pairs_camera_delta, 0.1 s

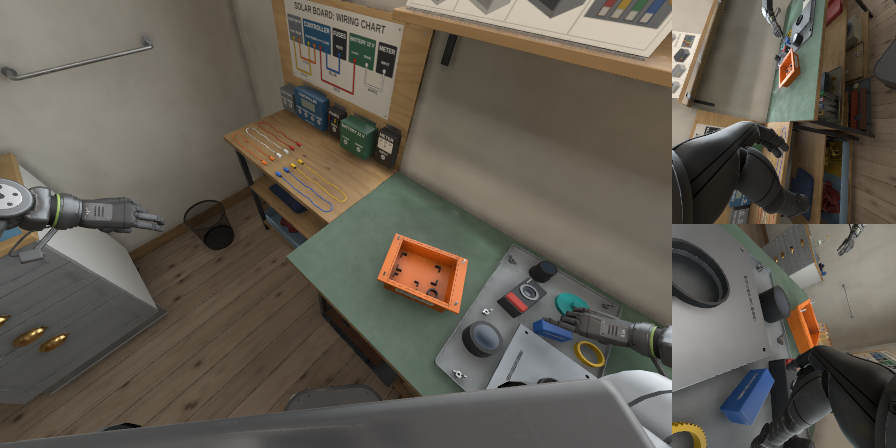R 580 254 609, 15 24 96, -94 -28 21, 61, tips 13 -11 103, 13 89 104, 5 37 63, -8 34 56, -18 33 50. L -439 9 555, -7 22 97, -98 14 -10, 56, tips 13 -5 105, 20 -74 106, 5 -74 106, -8 -34 55, -18 -33 50. Base. Head -5 52. Camera 1536, 0 -61 -79

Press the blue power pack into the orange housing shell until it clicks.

R: position x=-1 y=+7 z=+8 rotation rx=-0.1 ry=+0.3 rz=+0.4 grip=-6 thumb thumb_x=+0 thumb_y=+5 thumb_z=+2 index index_x=+0 index_y=-6 index_z=+2 middle middle_x=+0 middle_y=+0 middle_z=+0 ring ring_x=+0 ring_y=+0 ring_z=-1 little little_x=+0 little_y=+0 little_z=+0 | L: position x=+0 y=+0 z=+0 rotation rx=-0.1 ry=+0.1 rz=+0.0 grip=+1 thumb thumb_x=+0 thumb_y=+0 thumb_z=+0 index index_x=+0 index_y=+0 index_z=+0 middle middle_x=+0 middle_y=+0 middle_z=+0 ring ring_x=+0 ring_y=+0 ring_z=+0 little little_x=+0 little_y=+0 little_z=+0 | base forward=+0 left=+0 turn_left=+0.0
